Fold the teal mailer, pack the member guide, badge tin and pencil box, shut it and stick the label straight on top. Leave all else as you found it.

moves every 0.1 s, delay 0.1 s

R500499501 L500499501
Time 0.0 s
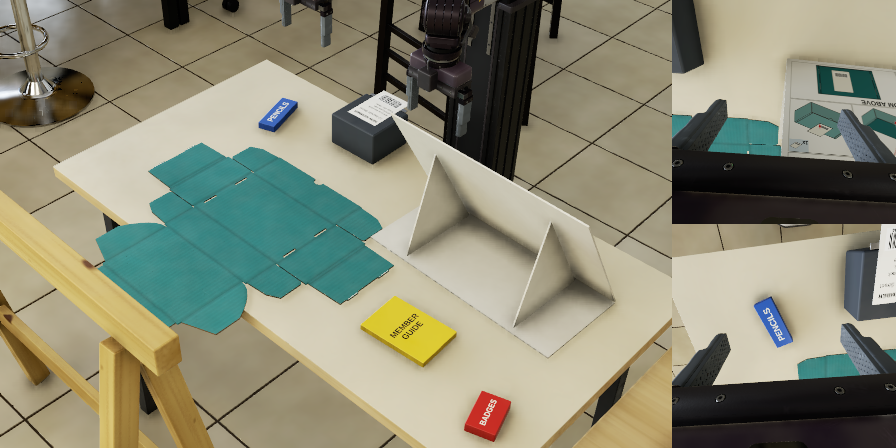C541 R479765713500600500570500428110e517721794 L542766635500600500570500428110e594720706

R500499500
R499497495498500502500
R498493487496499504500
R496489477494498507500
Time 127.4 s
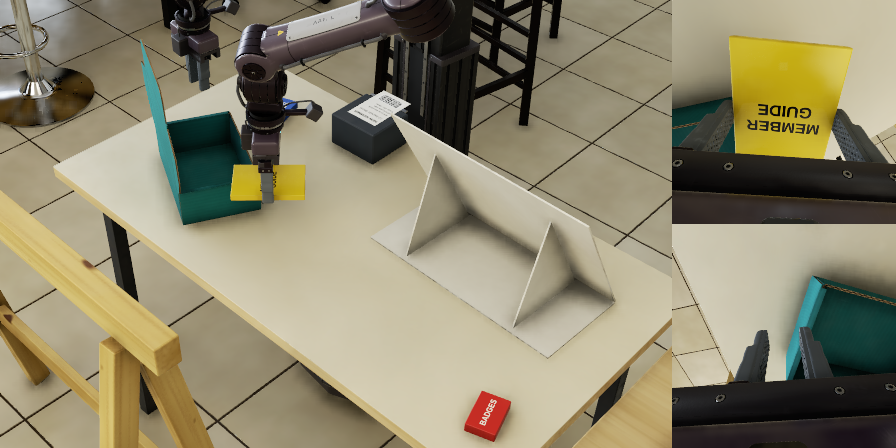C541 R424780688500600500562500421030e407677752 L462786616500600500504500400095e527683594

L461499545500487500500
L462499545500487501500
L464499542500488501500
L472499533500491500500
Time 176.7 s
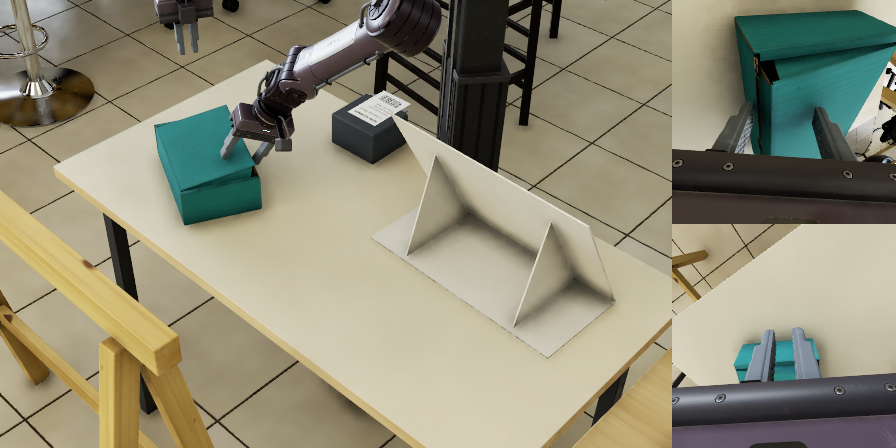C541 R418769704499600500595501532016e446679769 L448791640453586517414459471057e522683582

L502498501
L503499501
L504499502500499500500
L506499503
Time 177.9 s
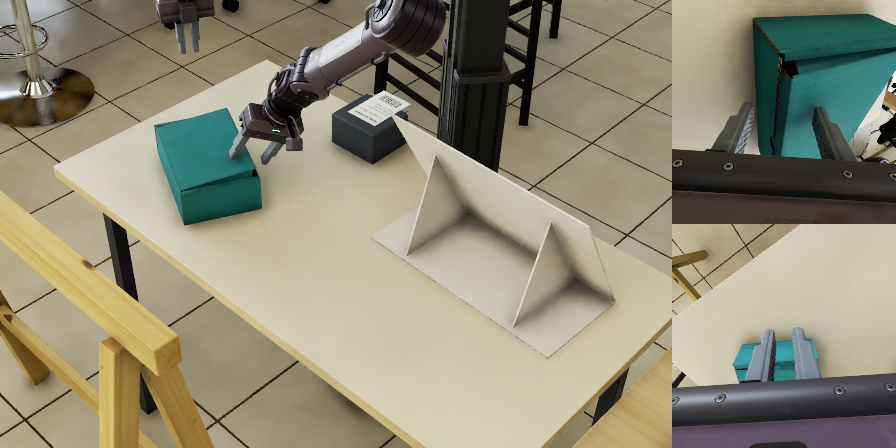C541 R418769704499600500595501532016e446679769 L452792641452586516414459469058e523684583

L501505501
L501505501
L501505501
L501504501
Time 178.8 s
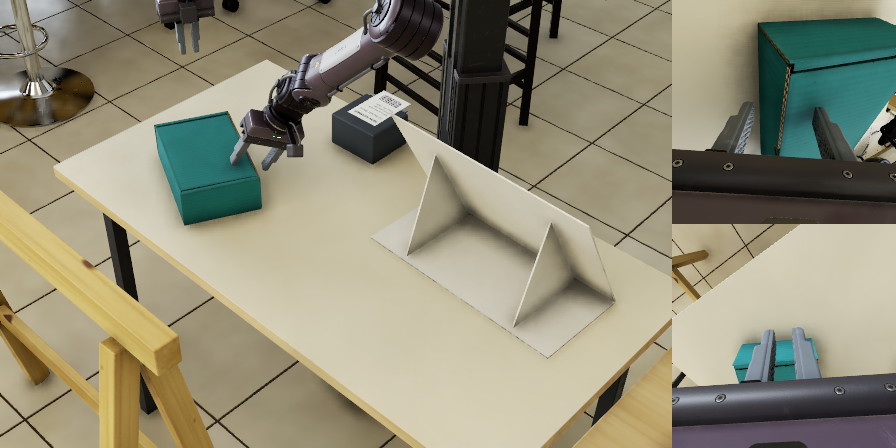C541 R418769704499600500595501532016e446679769 L452796641452586516414458469058e522686583

R517502512493491508500e503494537 L501481501
R528503518488487511500e512501557 L499473504499500498500
R536503521485484514500e524508570 L499472508498499495500
R539503523483482515500e534505573 L498476514498499491500
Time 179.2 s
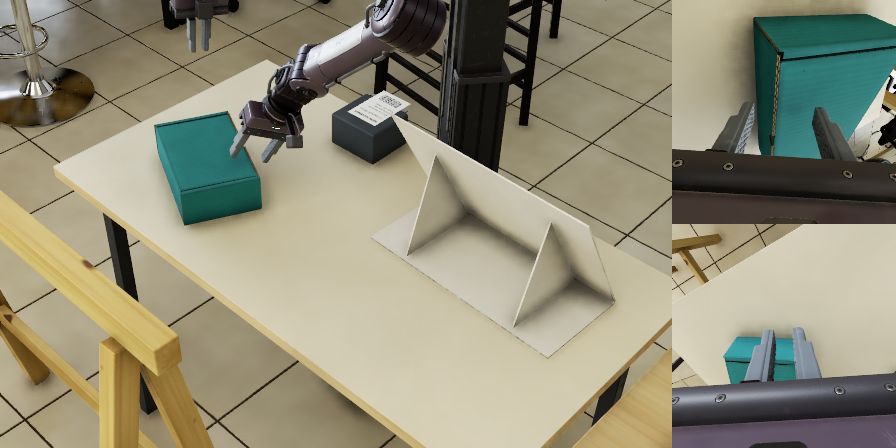C541 R425770708489599489590514542022e449678784 L452789641454587516414460469057e523682582

R541503522483480516500 L496484519497499487500
R542503521483480516500 L494490523495498483500
R542502521482481516500 L493495526494497480500e440520527
R541501522482481517500 L493498527493497478500e431517537
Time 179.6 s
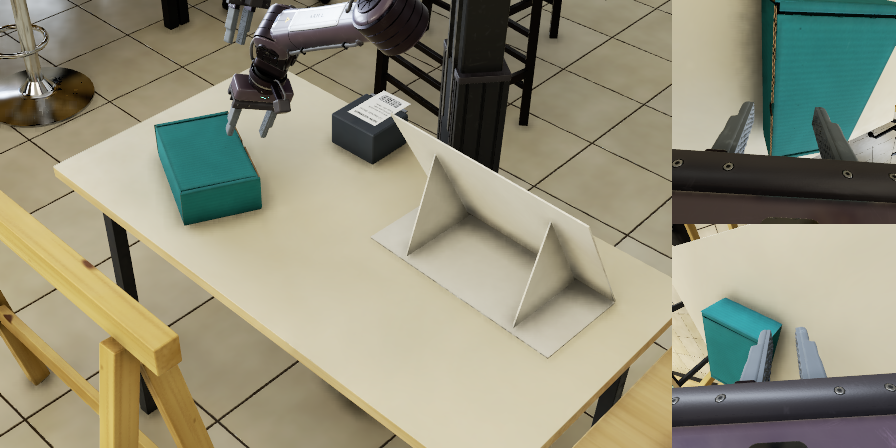C541 R445772718473586457564550558022e474679821 L450781650474596509408478469057e506687588

R544501524481480518500 L494498524493497481500
R547501526480478520500 L497498519495498485500
R542500523483481518500 L500498511497499491500e473501522
R531500515488486513500 L501499504
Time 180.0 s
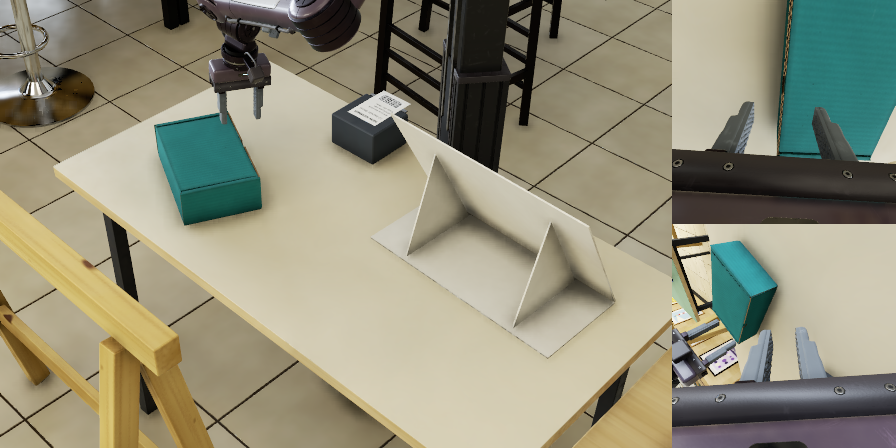C541 R461772728470565430534576556022e490676832 L447781659497600501406498467057e490691600

R518501506493492507500 L501500500500500499500
R508501501
hold
hold
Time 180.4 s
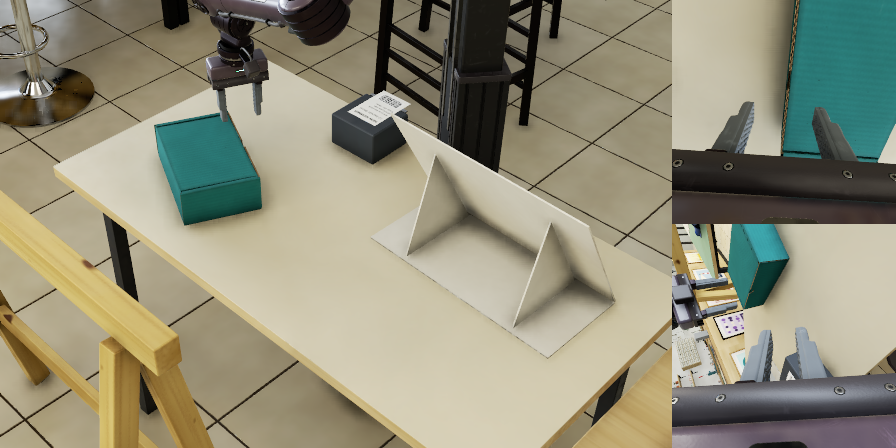C541 R470772732473553420517585550022e495675833 L447780660501600500406501466057e487690602

hold
hold
L502500499
R502500497 L502500497
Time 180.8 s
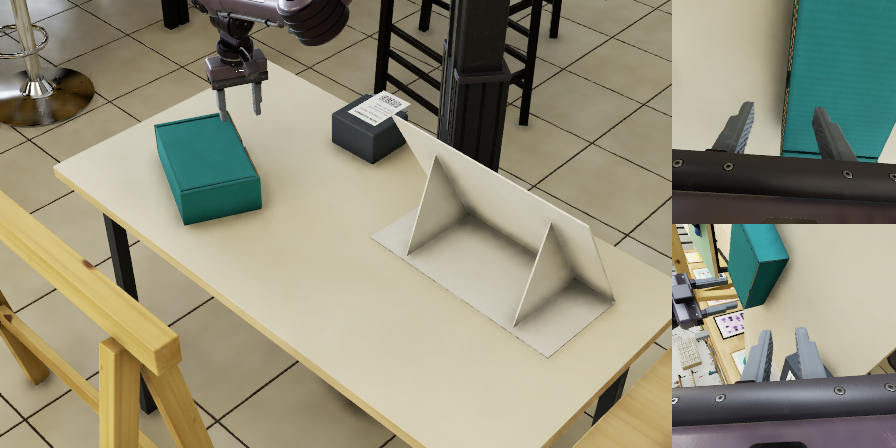C541 R470772733473553420517585550022e495675833 L447780660501600500406501466057e487690602

hold
hold
hold
hold
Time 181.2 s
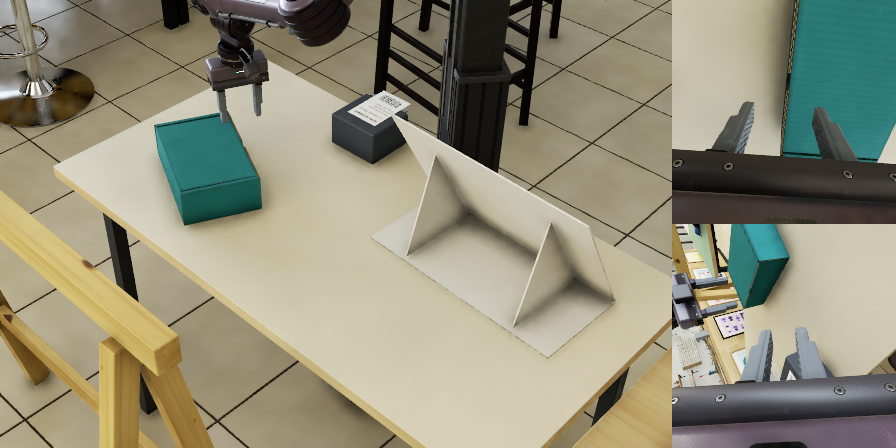C541 R470773732473553420517585550022e494675833 L448781660501600500406501466057e487690602

B497501501
B489504502
R502499499 B476508504
B463513505
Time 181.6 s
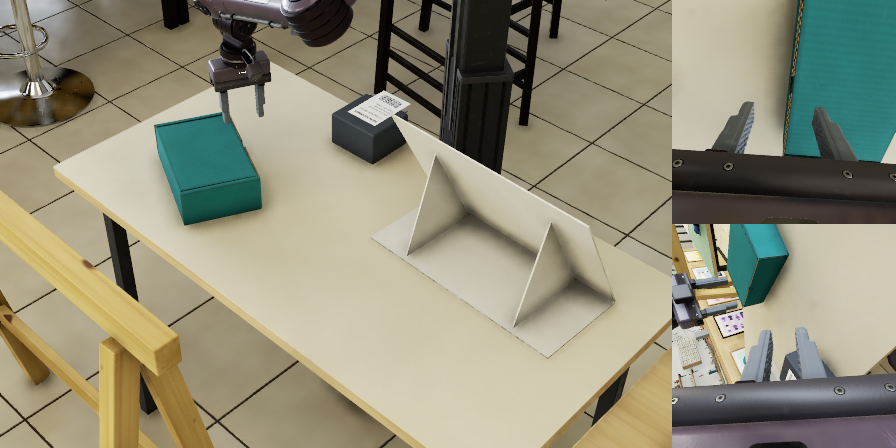C541 R474773731474553419517585550022e499675832 L452781659501600500406501466057e493690600

B453516506
B446519507
B443519508
B444519508
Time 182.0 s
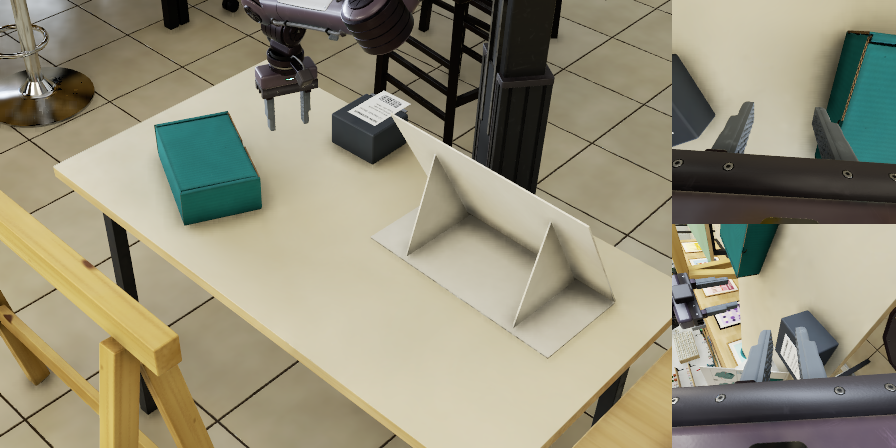C541 R496772725475553419515585550022e514675828 L475780652500600500407500464057e512690595

B450517508
B458514507
B468511505
B480507503
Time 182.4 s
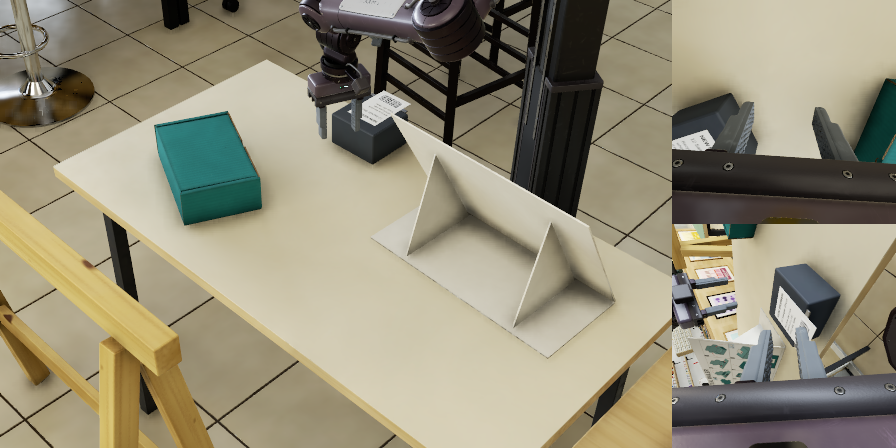C541 R519772719477553418514585551022e537675821 L500780645500600500408500462057e541690590

hold
hold
hold
hold
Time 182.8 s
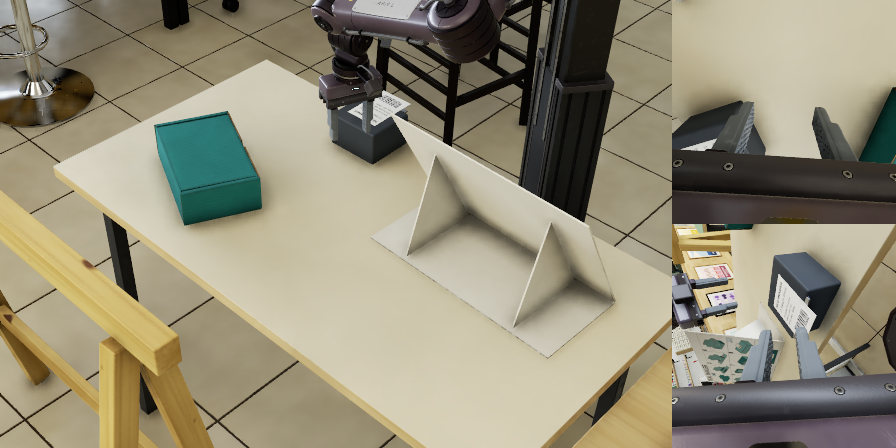C541 R519773718477553418515585551022e539675821 L500781645501600500408501462057e543690589

hold
hold
hold
hold
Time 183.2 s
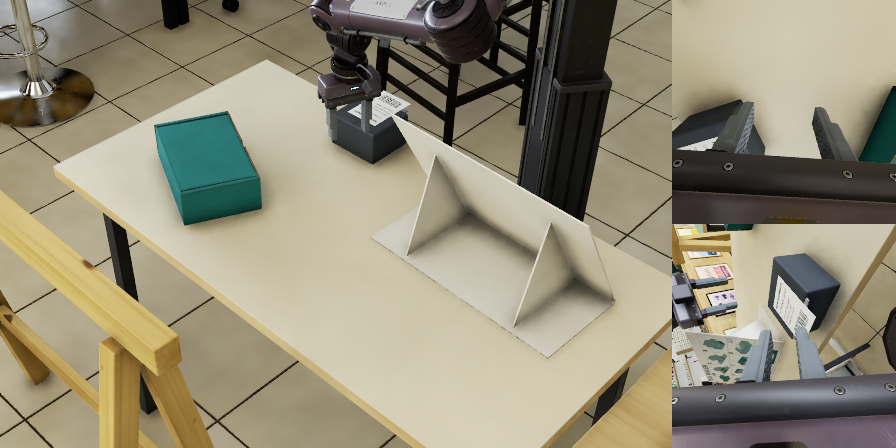C541 R520772718477553418514585551022e539675821 L502780645500600500408500462057e544690589

hold
hold
R504506496497499501500
R508513491492498502500
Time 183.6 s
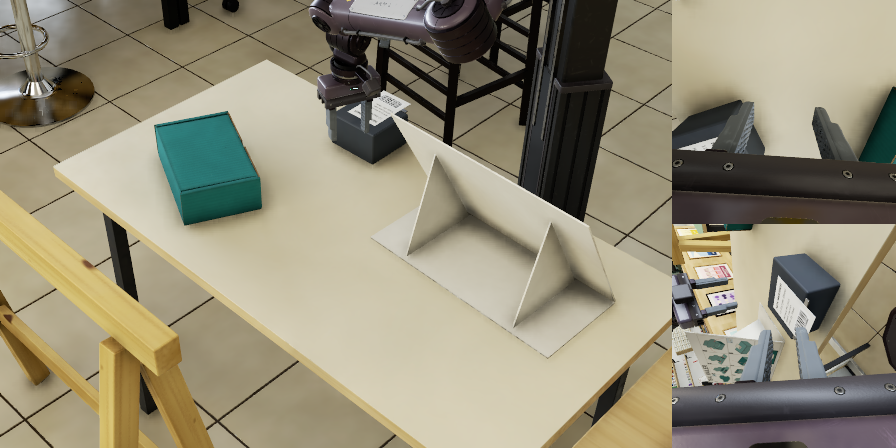C541 R520774718477551417514586549022e538677820 L501781645501600500408501462057e543690589

R511523485487496503500
R514530480483494504500
R515533478480494504500
R515532478481494504500
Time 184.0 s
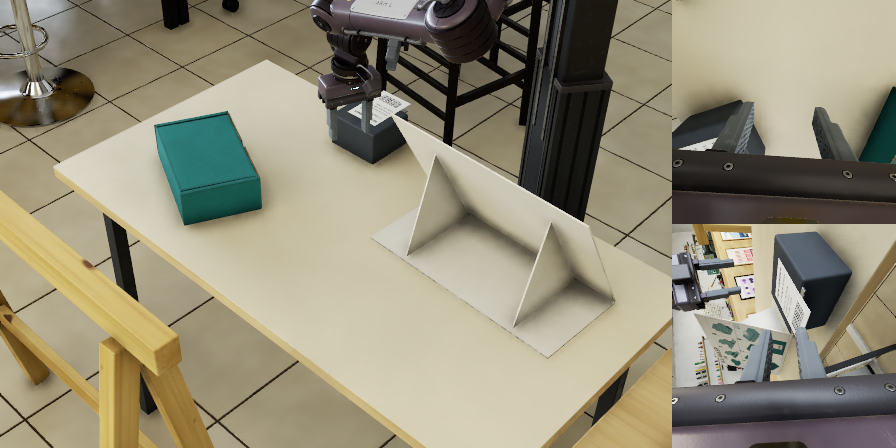C541 R525786710482528406506596527022e534697808 L501781645501600500408501462057e543690589

R509524478487496503500
R501515479493498502500
R496508483
R495503487
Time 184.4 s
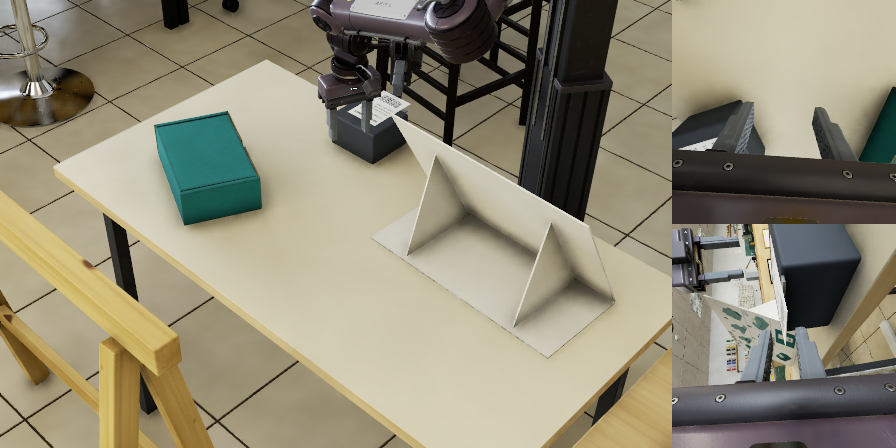C541 R527793701486514402502599514022e537711797 L501780645501600500408501462057e543690589

R495501490
R496500492500500500500
R498500495
R499499496500500500478
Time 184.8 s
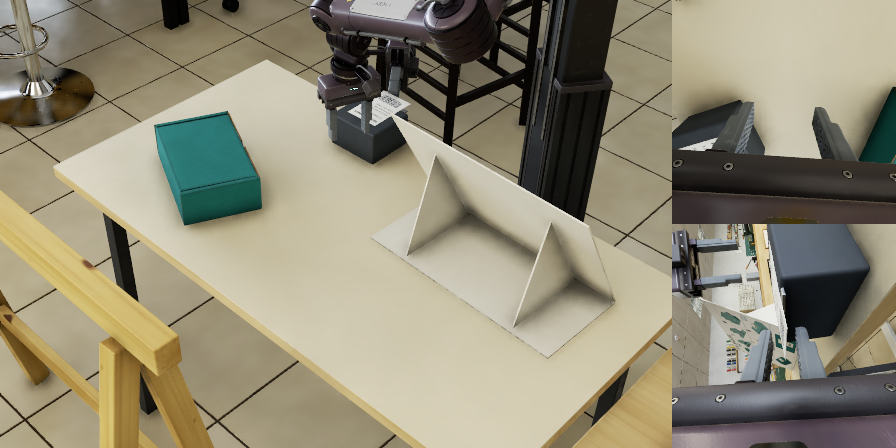C541 R525794697486514402502599514022e536712795 L501781645501600500408501462057e543690589

hold
hold
hold
hold
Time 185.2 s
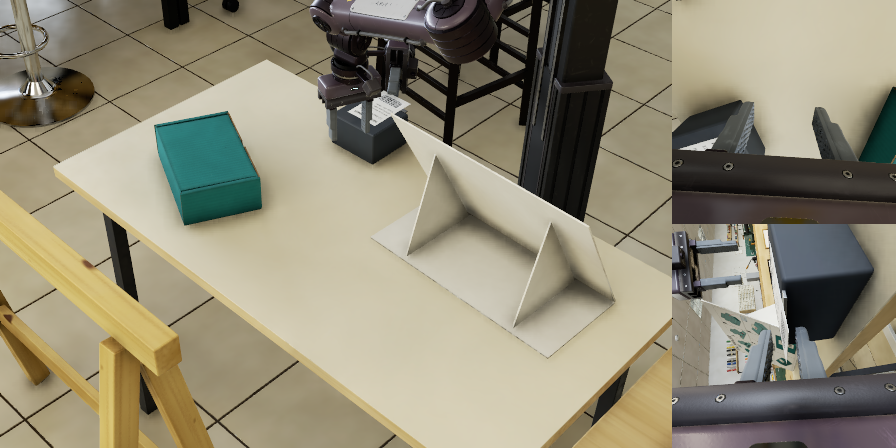C541 R524794696486514402502599514021e536712794 L501781645501600500408501462057e543690589

hold
hold
hold
hold
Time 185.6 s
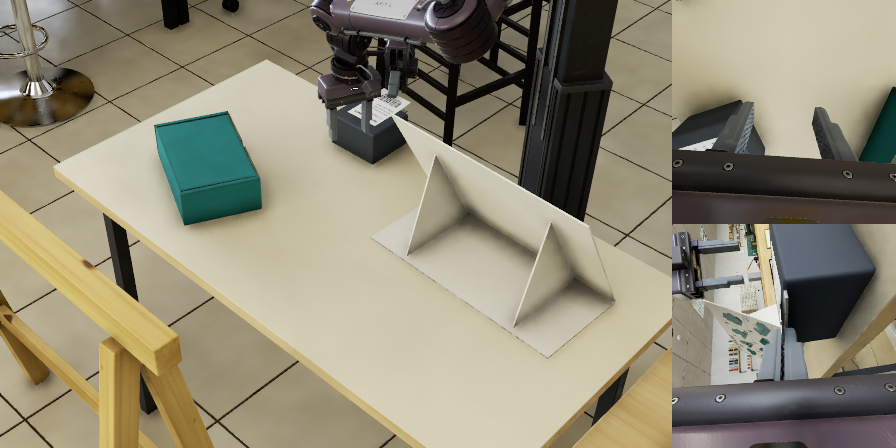C541 R524793696486513402503599512001e536712794 L501781645501600500408501462057e544690589

hold
R501500500
hold
R501499500
hold
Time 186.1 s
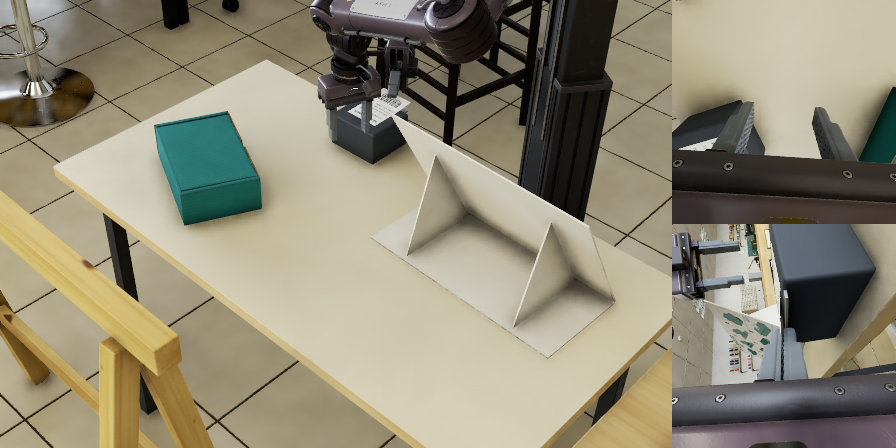C541 R524793696486513402503599512001e536712794 L501781645501600500408501462057e543690589

hold
hold
R502495501 L501486500500500500460e495488497
R503489503 L500471500500500500460e490475494
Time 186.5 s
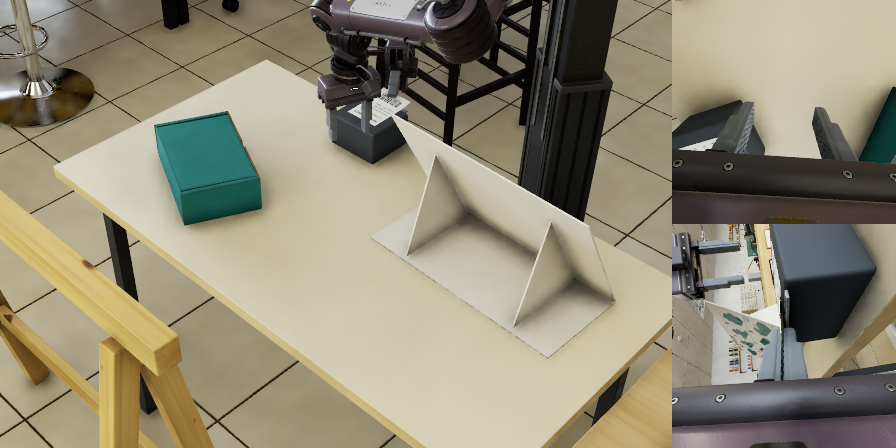C541 R524793696486513402503599513001e536711795 L501780645501600500408501462057e543688589

R504483506 L495460498500500500460e486465494
R504477508 L488457496500499500500e484460496
R505472510 L475464492500499500460e481459502
R503470509500501500500 L462478489500500500464e479464509
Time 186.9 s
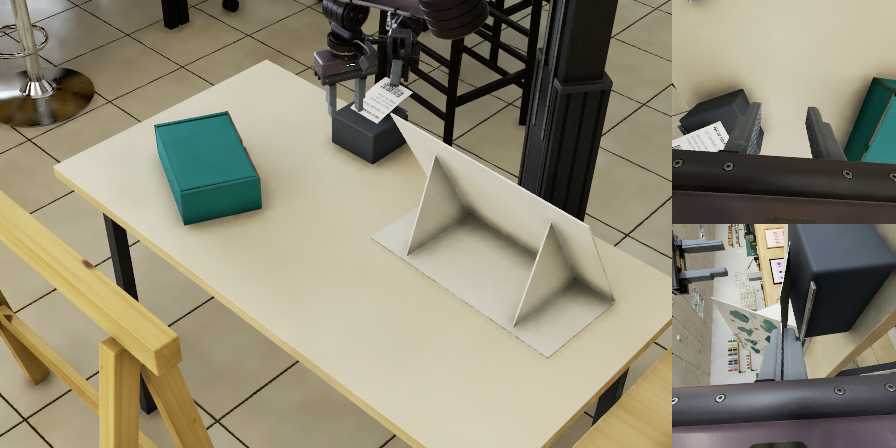C541 R526786699486514402502599514000e534706800 L498765644500600500408500461036e538676586

R493475498500503499500 L451492485500500500500e477476517
R482482484500505498500 L445502483e476491523
R471490470501506497500e488504489 L446512483e477503527
R465495462501508496500e486510481 L451519484500499501500e478509530
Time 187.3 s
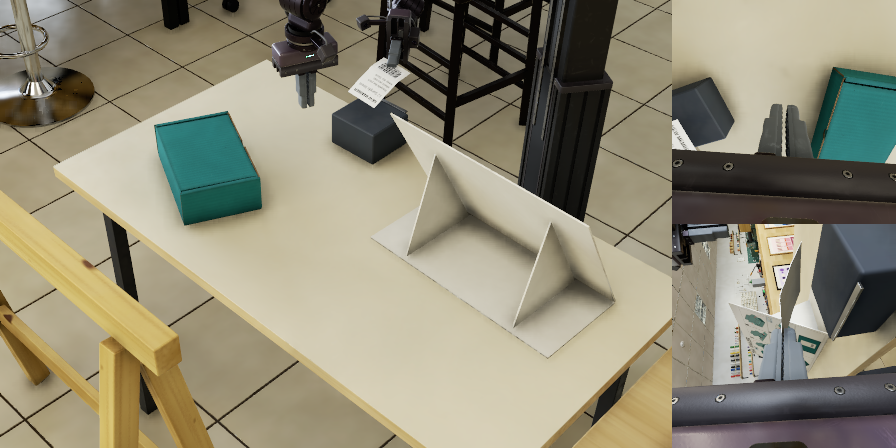C541 R521775696480515403505599514000e531700804 L474761637501600500408501461000e527666596

R462496459501509495500e487513477 L463520487
R463498460501509495500e488513476 L476516492
R463497460501509496500 L489509496
R463497460502509496500
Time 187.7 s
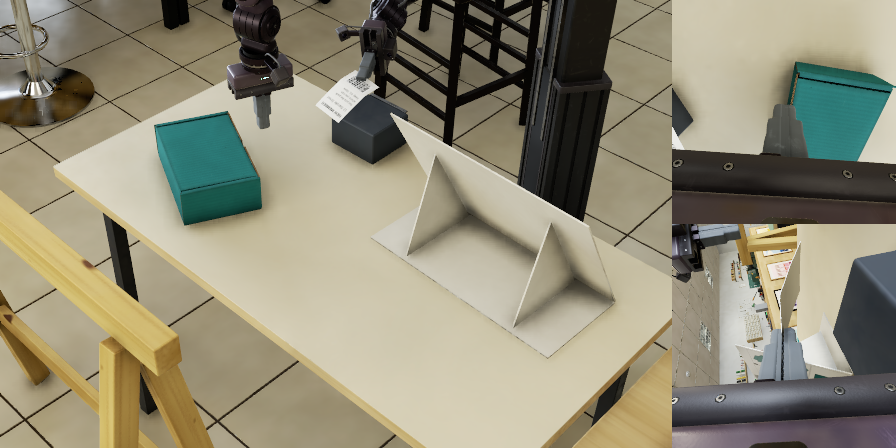C541 R503774678469518407514598514000e526706793 L459769633500600500408500460000e521669605

R463497460502509496500 L502500500
R463497461501509496500
R463498462501509495500
R464498463501508495500e489507464
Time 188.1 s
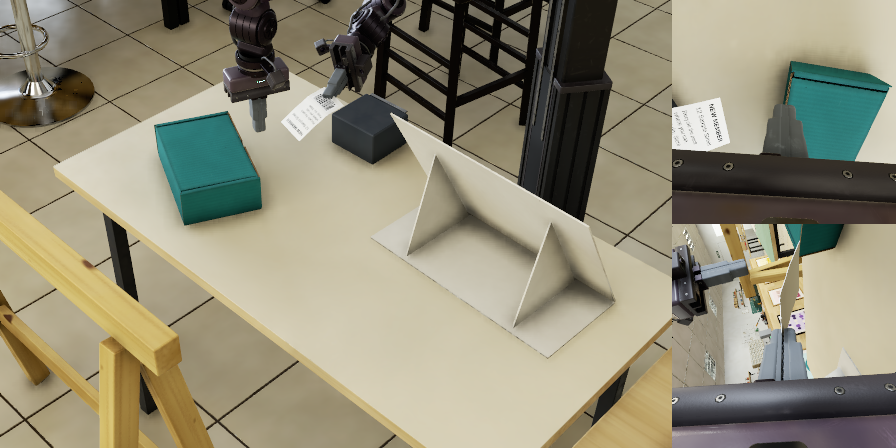C541 R486773660458522412523597513000e522712779 L459769632500600500408500460000e521669605

R473498472501506497500e490504470
R483497482501505498500
R493499492
hold
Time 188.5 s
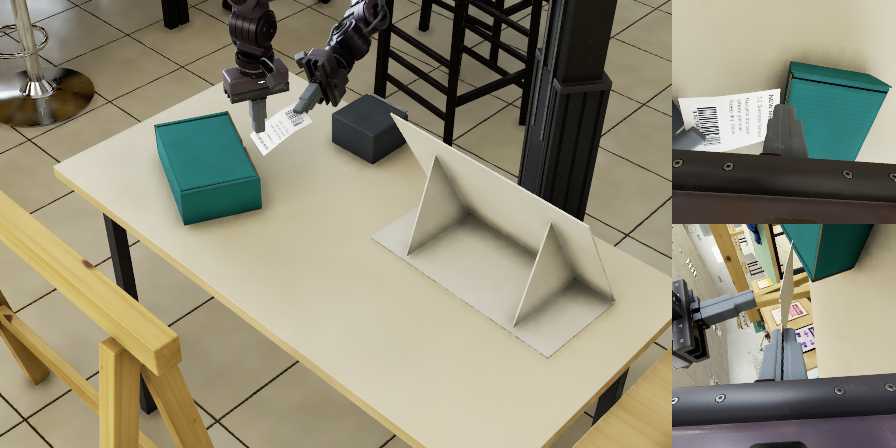C541 R475772649452525416528595512000e519713770 L459769632500600500408500460000e521669605

hold
hold
hold
hold
